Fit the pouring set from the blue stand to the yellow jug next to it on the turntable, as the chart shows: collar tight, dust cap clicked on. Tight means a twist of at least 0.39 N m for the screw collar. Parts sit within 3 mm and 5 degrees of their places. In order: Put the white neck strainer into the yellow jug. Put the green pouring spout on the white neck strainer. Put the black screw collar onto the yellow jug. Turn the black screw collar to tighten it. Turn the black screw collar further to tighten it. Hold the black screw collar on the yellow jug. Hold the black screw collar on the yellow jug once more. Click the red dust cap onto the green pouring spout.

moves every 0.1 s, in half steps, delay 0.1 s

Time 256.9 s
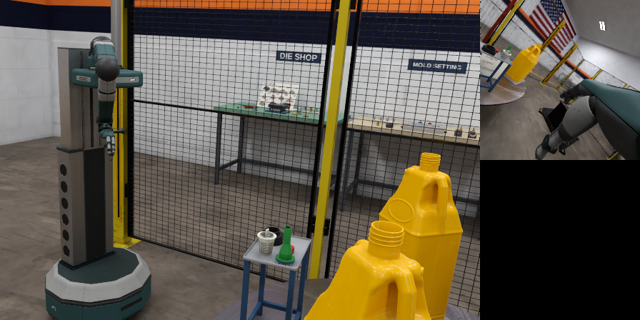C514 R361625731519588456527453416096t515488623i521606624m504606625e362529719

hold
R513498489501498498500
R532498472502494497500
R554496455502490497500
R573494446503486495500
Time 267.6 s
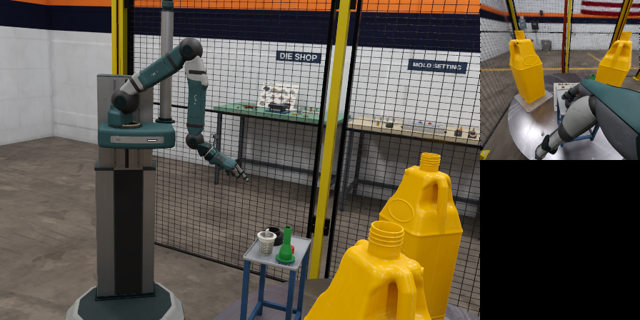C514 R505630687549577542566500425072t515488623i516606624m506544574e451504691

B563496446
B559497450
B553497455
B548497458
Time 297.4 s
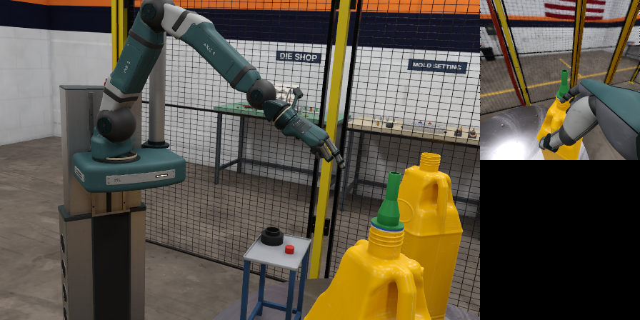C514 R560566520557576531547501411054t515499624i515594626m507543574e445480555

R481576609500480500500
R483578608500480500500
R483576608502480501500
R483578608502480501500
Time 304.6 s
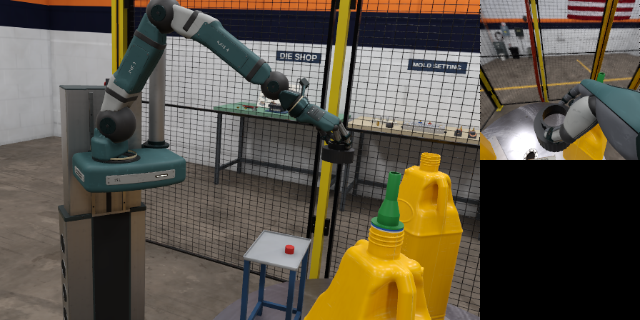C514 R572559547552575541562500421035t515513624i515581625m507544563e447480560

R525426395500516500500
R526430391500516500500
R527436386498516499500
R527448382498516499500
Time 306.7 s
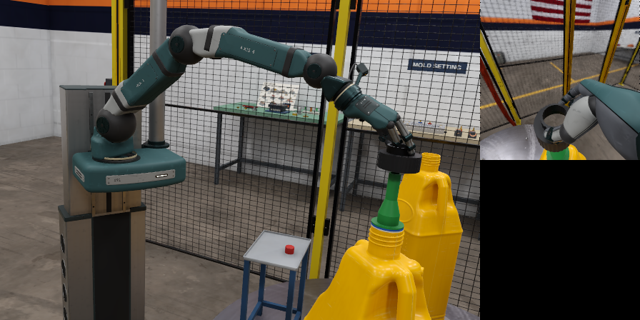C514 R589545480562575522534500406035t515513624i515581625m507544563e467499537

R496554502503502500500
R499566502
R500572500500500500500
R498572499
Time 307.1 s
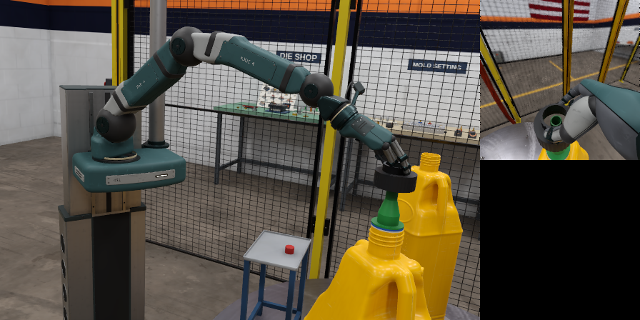C514 R589558481563575523533501406035t515513624i515581625m507544563e468500537

R498566499
R500560500
R500552500
R500546500
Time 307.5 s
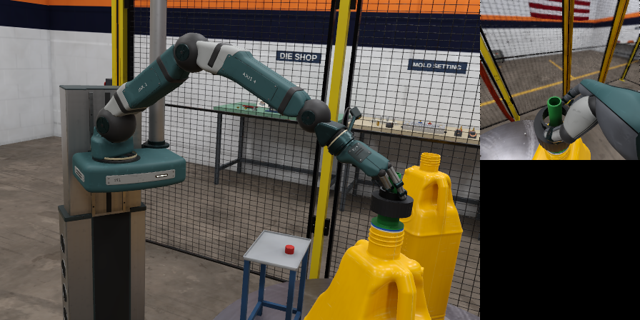C514 R589572481563575523533501406035t515513624i515581625m507544563e471504535

R498536499
R497530500
R498522499
R500516500
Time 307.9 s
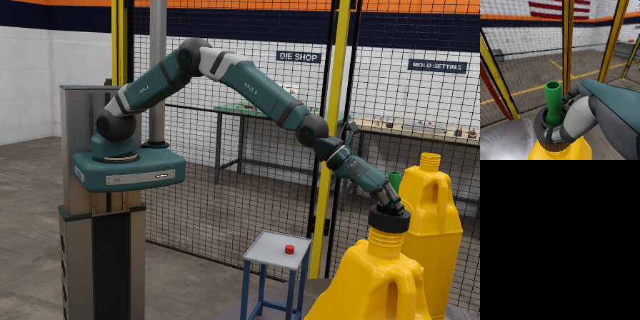C514 R588579481563575523533501406035t515513624i515581625m507544563e472507534

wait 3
Rt500513499i501488499
R500498500t500504500i500496500
R500496500t500499500i500501500
R498494499t500497500i500503500
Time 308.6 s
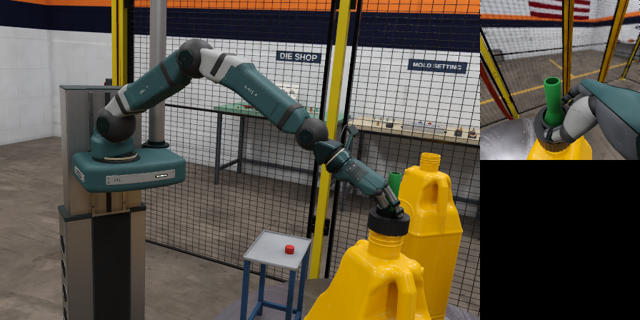C514 R588581481563575523533501406035t515513625i515582626m507544563e473507534

R491484496t500495500i500505500
R479476492500502500500t501486500i501514500m500499505
R464476482499504502500t501488500i501510500m500499507
R454482475498504503500t500492500i500506500m500499507
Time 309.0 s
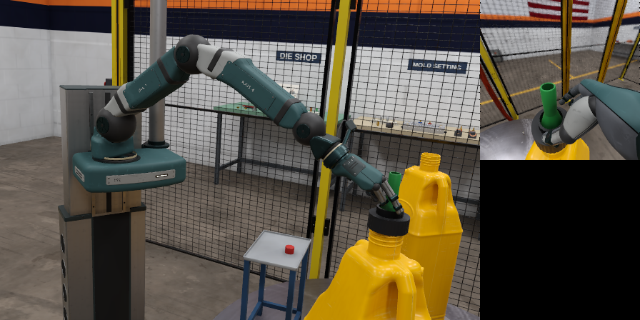C514 R586577479563575522532500405050t515503625i515592626m507544566e471505534

R455488473499504504500m500500506
R463492479499504504500
R479496488t500501500m500501503
hold
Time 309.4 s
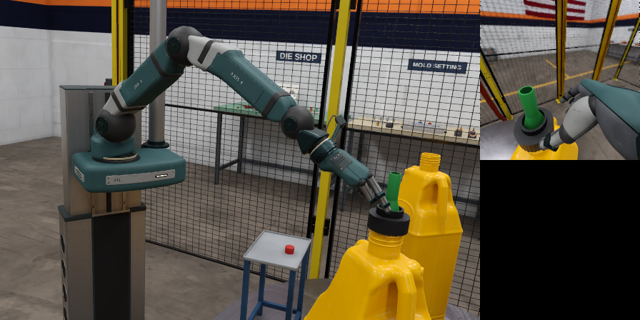C514 R577575474562576519530500404055t514499625i515595626m507543573e466500534

R498500499500500500500
hold
Rt501500500
R500500500t517509501i501507498m499499506
Rt544532495i504522492m498510532
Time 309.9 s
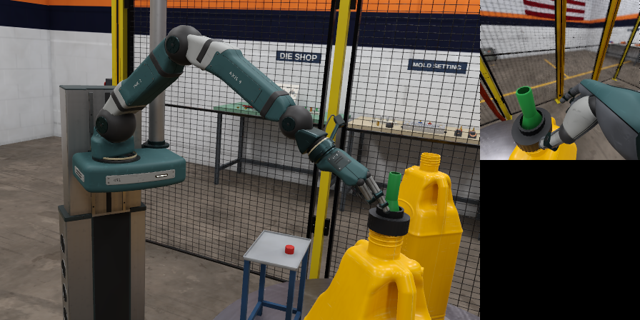C514 R577575474561577519529500404055t515500625i515595626m507544574e465500534

Rt556559479i508540479m497554551
Rt539578460i509538476m498598529
Rt504575453i508524482m500599495
Rt484551467i505510491m501561476
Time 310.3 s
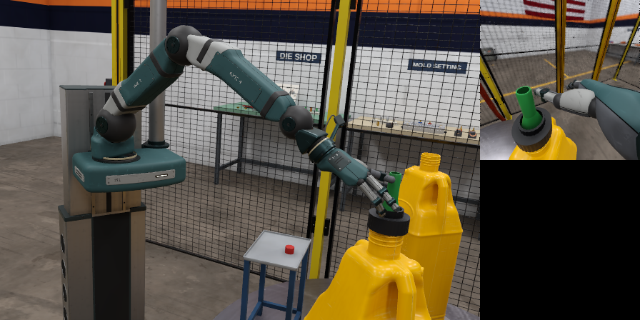C514 R577575474561577519529500404044t577566599i523635605m503614626e466500534

Rt481525483i502505495m501512492
Rt490506499i497493508m500492506
Rt495487510i491463525m499455520
Rt490472514i491430529m500414500
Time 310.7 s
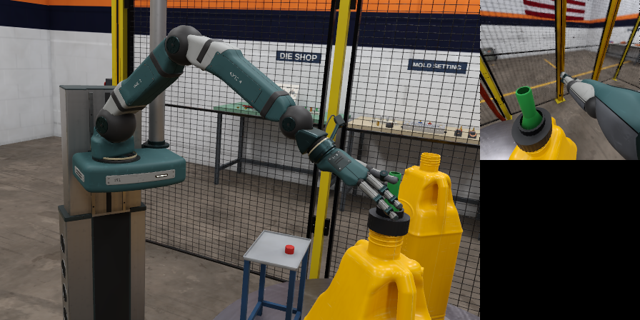C514 R577575474561577519529500404023t558602576i524638604m504642612e466500534

Rt479459509i495419516m502409464
Rt469457496i499445503m503441454
Rt476468493i500475497
Rt485481495i500491498
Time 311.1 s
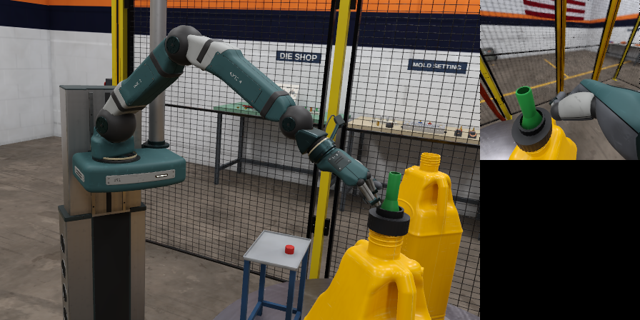C514 R577575474561577519529500404000t533558585i517556627m506545584e466500534

Rt492492498m500499494
R504502498t497498498i500496499m500500495
R522514483t498498498i500497499m500500496
R541526470i500497499m500500498
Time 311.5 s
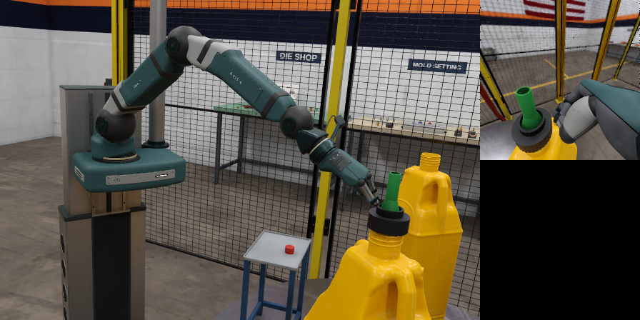C514 R577575474561577519529500404000t522545582i517551625m506543576e466500534

R555528475
R555524492500498500500i500499500
R535520503498498499500
R509520504
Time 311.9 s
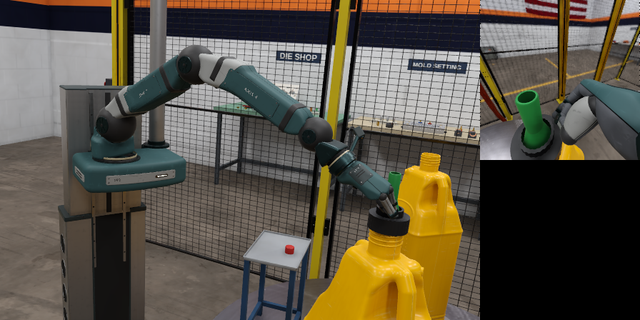C514 R588581470561577520531501405000t521544580i517548625m506544575e473511530

R483514503
R467510508
R462510515
R465510522i500501500
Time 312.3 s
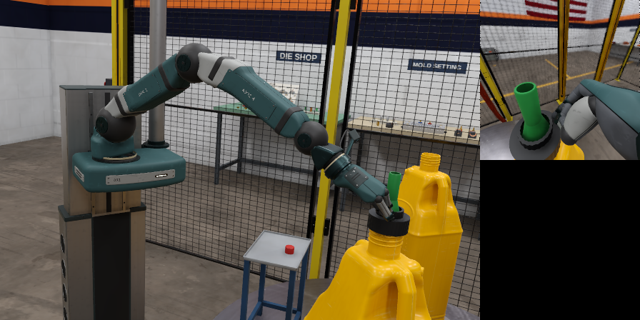C514 R585582471562576519531499405000t521544580i517547624m506544575e473510530

R470510528
R477510533502498501500
R485510538502496501500i499503501
R493510541500496503500i499503501
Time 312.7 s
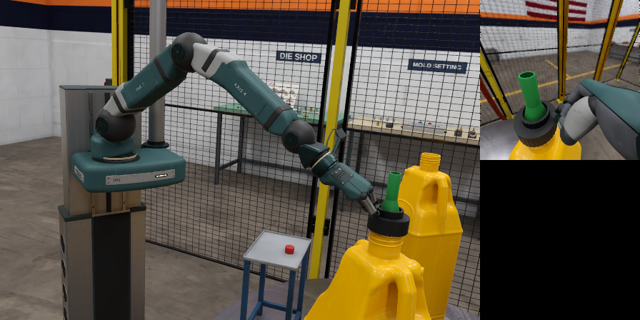C514 R579583477562576520531499405000t521544580i518547624m506544575e469504533

R502510543500494503500
R510512541500494503500
R519512538502494501500
R525508535502494501500
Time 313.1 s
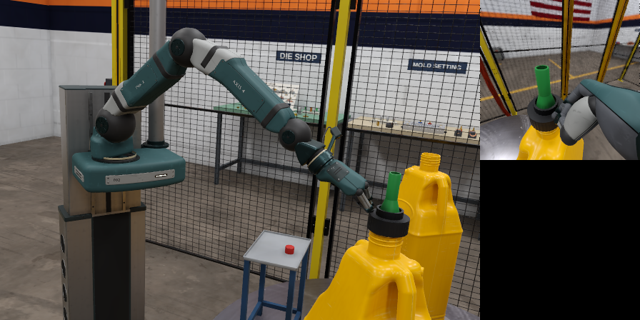C514 R579583483561576522534499406000t521544580i517547624m506544574e468501536

R518498523
R504486508i499504501
R479480478500504500500
R463482449500510500500i500501500
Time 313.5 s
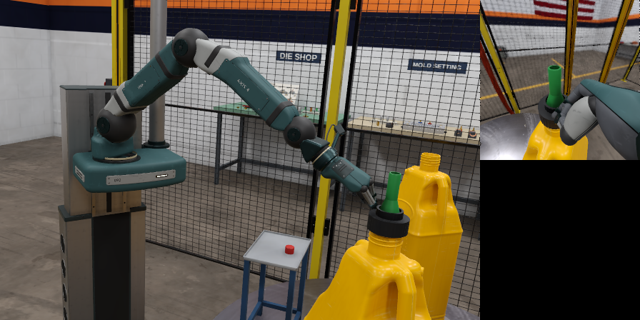C514 R581581488560577523537500407000t521544580i517547624m506543574e469501538

R483490427500510500500
R519500421500508500500
R553510439i500502501
R564514465500500500500i500502501
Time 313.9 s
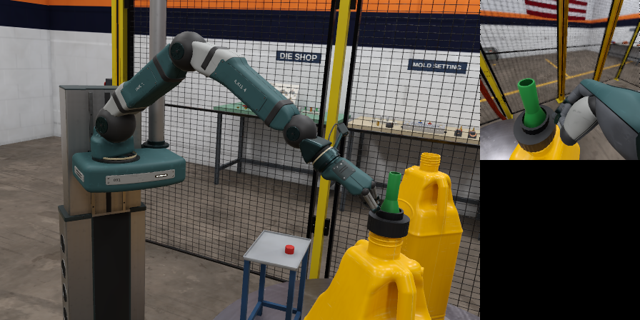C514 R581580473561577519530500405000t521544580i518546624m506543574e469503533

R544518487
R513520499
R485514504
R469510510
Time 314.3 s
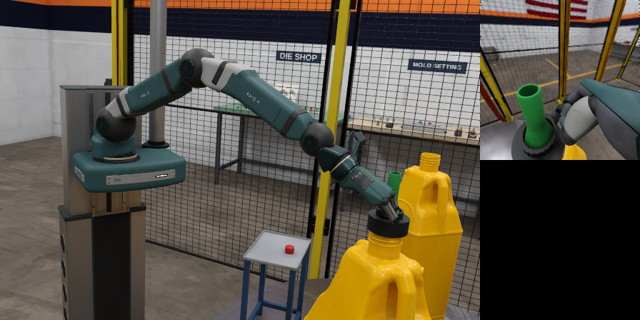C514 R588583470561576520531500405000t521544580i518548625m506543574e475513529

R464510513
R465510522i499499500
R470510528
R477512533502498501500
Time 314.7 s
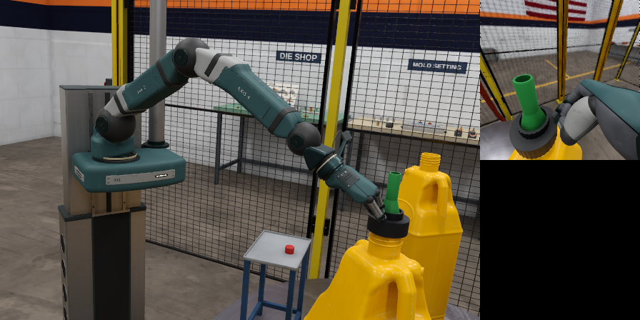C514 R581583473562576519530499405000t521544580i517548625m506543574e471507531

R485512538500496503500
R493510541500494503500
R503510544
R512510543502494501500
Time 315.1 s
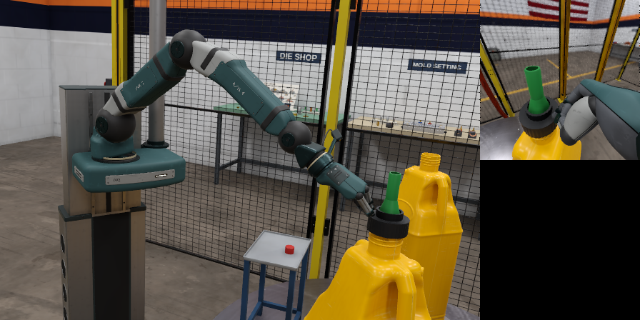C514 R578584480561576520533499406000t521544580i517546624m506543574e468502534

R520510541502494501500
R525508535502494501500
R517498524
R503486510
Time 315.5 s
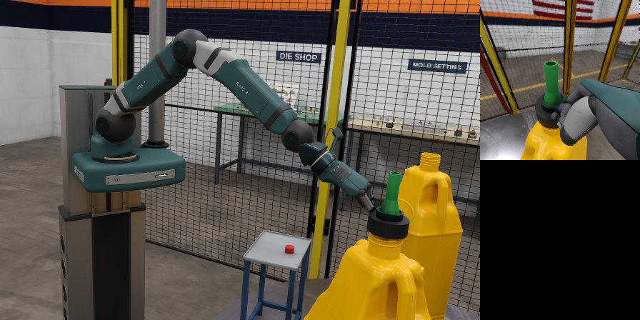C514 R581584487560576523536500407000t521544580i518545624m506543574e469502537

R481476489500502500500i499503501
R462474471500506500500i500502501
R468476452500508500500
R483484444500508500500
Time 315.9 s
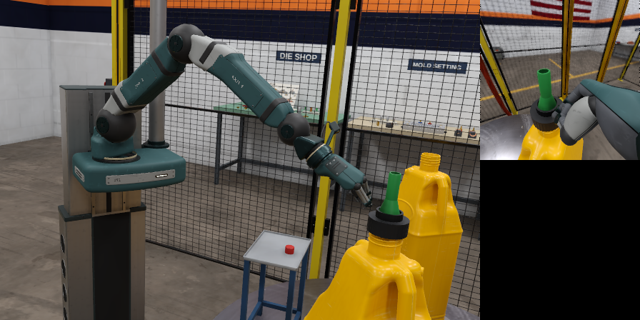C514 R577580484561576522534500406000t521544580i517548625m506543574e466499537

R495490455500506500500
R499494474
R498496489500502500500
hold
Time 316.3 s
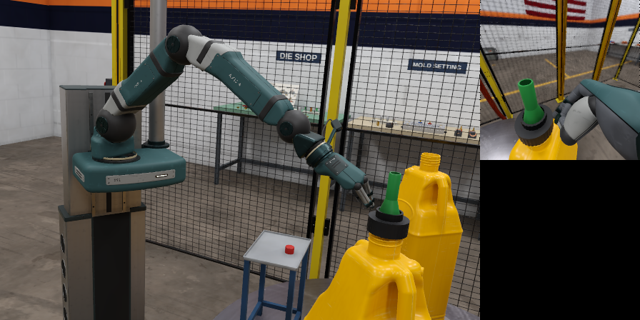C514 R576577476561577519530500405000t521544580i518548625m506543574e466499534

hold
hold
R519510479
R542520461
R557526464
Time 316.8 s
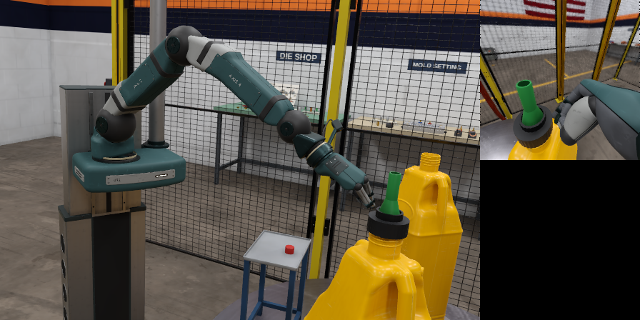C514 R577578474562576519530500404000t521544580i518548625m506543574e467501533

R556522483500498500500
R534520500
R509520504498498499500
R487514505
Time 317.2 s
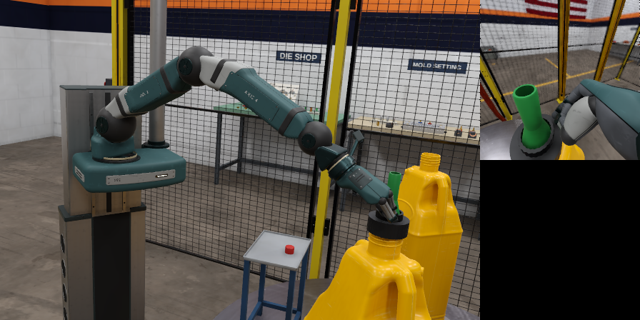C514 R588583470561577520531500405000t521544580i518548625m506543574e474513529

R471510509
R465510515
R468510521502500501500
R473510528
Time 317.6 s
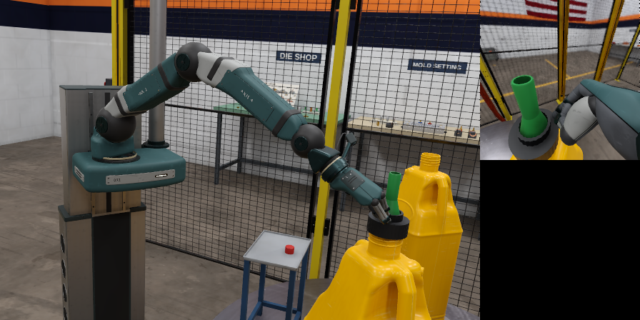C514 R583584472562576519531499405000t521544580i518549625m506543574e472509530

R478510531502498501500
R486510537500496503500i499498499
R494510540500496503500i499497499
R501512540500494503500
